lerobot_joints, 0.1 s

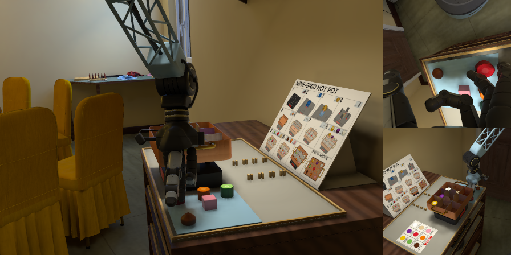R joints 58 61 51 117 -80 60 -15, 567 -232 64, -13 -23 -96, 48 84 -27, 152, tips 0 -117 161, 30 115 164, 0 58 178, -30 -25 119. Torso joints 586. Camera 254 -1009 424, 40 89 -23, 90 -42 -4
{"j1.pos": 57.6, "j2.pos": 60.6, "j3.pos": 51.4, "j4.pos": 116.8, "j5.pos": -79.7, "j6.pos": 60.0, "j7.pos": -14.7, "grip.pos": 100, "thumb_x.pos": 0.0, "thumb_y.pos": -117.0, "thumb_z.pos": 160.8, "index_x.pos": 30.3, "index_y.pos": 115.4, "index_z.pos": 164.4, "middle_x.pos": 0.0, "middle_y.pos": 58.0, "middle_z.pos": 178.3, "ring_x.pos": -30.3, "ring_y.pos": -25.3, "ring_z.pos": 119.3, "t1.pos": 586.4}

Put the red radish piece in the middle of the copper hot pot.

{"j1.pos": 57.6, "j2.pos": 60.6, "j3.pos": 51.4, "j4.pos": 116.8, "j5.pos": -79.8, "j6.pos": 59.9, "j7.pos": -14.7, "grip.pos": 100, "thumb_x.pos": 0.0, "thumb_y.pos": -116.8, "thumb_z.pos": 160.9, "index_x.pos": 30.3, "index_y.pos": 112.3, "index_z.pos": 166.5, "middle_x.pos": 0.0, "middle_y.pos": 60.6, "middle_z.pos": 178.3, "ring_x.pos": -30.3, "ring_y.pos": -25.1, "ring_z.pos": 119.7, "t1.pos": 586.4}
